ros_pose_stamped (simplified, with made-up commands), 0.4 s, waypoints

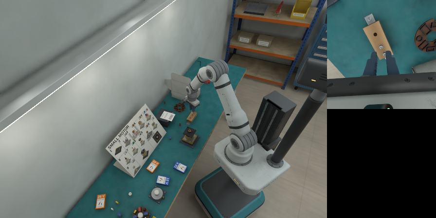R 48 -494 97, 0 1 -100, 14 -99 -1, 18. Base. Camera 652 353 1273, -26 -62 -74, -86 50 -11
pose: {position: {x: 0.0480, y: -0.4938, z: 0.0973}, orientation: {x: -0.998, y: -0.069, z: 0.000, w: 0.003}}
gripper: {position: 0.0177}
base: {forward: 0.0000, left: 0.0000, turn_left: 0.000}

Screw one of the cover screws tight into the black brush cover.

pose: {position: {x: 0.0478, y: -0.4931, z: 0.0450}, orientation: {x: -0.998, y: -0.068, z: 0.000, w: 0.003}}
